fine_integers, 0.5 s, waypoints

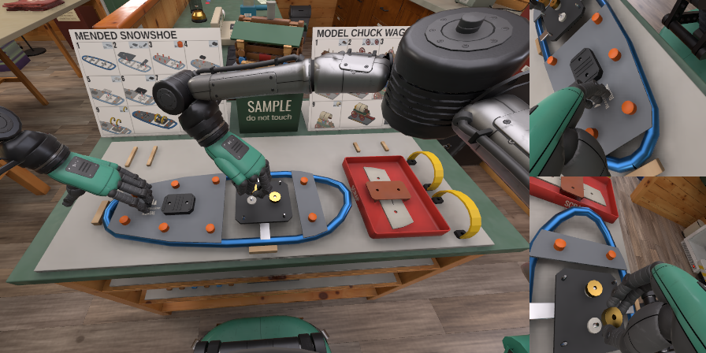R 407 6 920, 0 -1 -100, -53 -85 1, 19, tips 15 31 124, 24 64 125, 6 65 125, -10 43 56, -22 41 51. L 397 321 876, 1 24 -97, 0 97 24, 96, tips 15 29 114, 21 -122 114, 4 -123 114, -13 -123 111, -29 -119 90. Base. Head -3 43. Camera 139 -6 1279, 63 -4 -78, -6 -100 1
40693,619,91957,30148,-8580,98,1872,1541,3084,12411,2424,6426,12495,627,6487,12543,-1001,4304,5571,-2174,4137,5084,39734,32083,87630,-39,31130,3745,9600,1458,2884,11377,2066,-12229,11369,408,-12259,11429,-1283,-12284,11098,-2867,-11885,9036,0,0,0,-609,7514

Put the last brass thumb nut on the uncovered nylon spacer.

40828,792,89512,30169,-8783,-73,427,1622,4135,12111,2319,5900,12340,620,5888,12343,-1034,4247,5581,-2133,4137,5082,39637,32336,87026,-20,31165,4290,9600,1515,2856,11366,2071,-12257,11328,389,-12040,11767,-1287,-12264,11130,-2838,-11897,9032,0,6,3,-614,7513
